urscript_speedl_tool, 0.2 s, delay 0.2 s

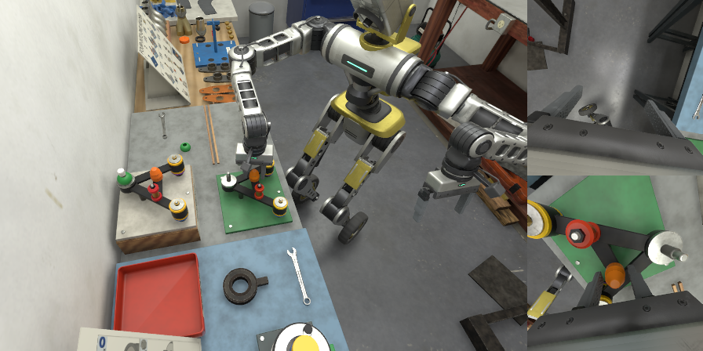R -5 756 617, 0 100 0, -100 0 4, 44. L 461 628 402, 6 97 -25, -98 0 -22, 110. Base. Camera 836, 3 78 63, 100 -3 0

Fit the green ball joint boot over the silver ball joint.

speedl(in_tool([-0.031, 0.047, -0.107, 0.00, 0.00, 0.06]), a=5) # right
rq_move(128) # right
speedl(in_tool([0.000, 0.000, 0.000, 0.00, 0.00, 0.00]), a=5) # left
rq_move(0) # left
set_base([0.000, 0.000, 0.00])
